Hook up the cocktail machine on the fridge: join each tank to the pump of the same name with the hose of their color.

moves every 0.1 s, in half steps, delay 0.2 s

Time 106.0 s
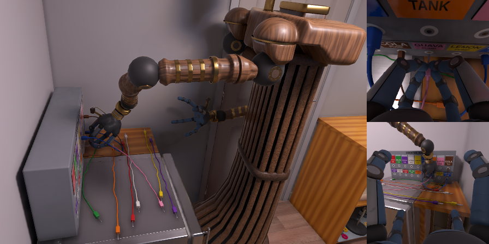C527 R518663590416483448452568555196t500390679i609500679m500609679r391500679e667625611 L407683531442579479424457549013t500516675i512500674m504484676r481504676e476566467

L492506497497500511500
L492502497495500515500
L494502497497500514500
L496502498498500510500
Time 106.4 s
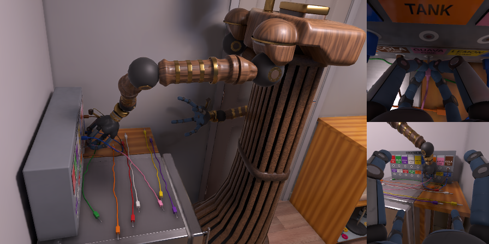C527 R518663590416483448452568555196t500390679i609500679m500609679r391500679e667625611 L404685530439576478426454550013t500516675i512500674m504484676r481504676e476567468

hold
hold
L500498497499500501500
hold
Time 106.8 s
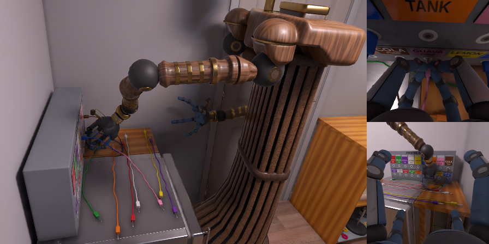C527 R518663590416483448452568555196t500390679i609500679m500609679r391500679e667625611 L403685530434572478429451550013t500516675i512500674m503483676r481503676e476569469

L499498499
hold
Lt500499500m497506497r506497497
L499500499t500494497i492500495m497514492r514497492
